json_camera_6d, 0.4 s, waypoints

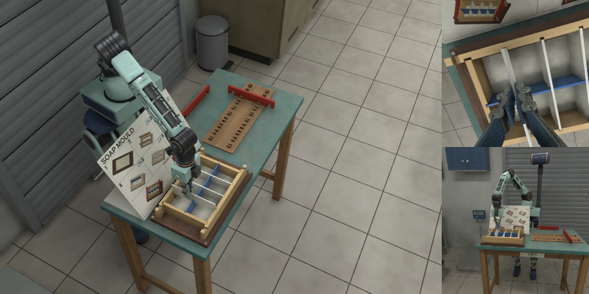R -119 163 1571, 0 65 76, 48 -66 58, 4. Base. Camera 1395, -1 -65 -76
{"arm": {"position": [-0.119, 0.163, 1.571], "rotation": [-0.879, -0.363, 0.309, 0.477, -0.663, 0.578], "gripper": 0.004}, "base": [0.000, 0.000, 0.000]}

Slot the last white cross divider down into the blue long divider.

{"arm": {"position": [-0.119, 0.176, 1.585], "rotation": [-0.879, -0.362, 0.309, 0.476, -0.662, 0.578], "gripper": 0.000}, "base": [0.000, 0.000, 0.000]}
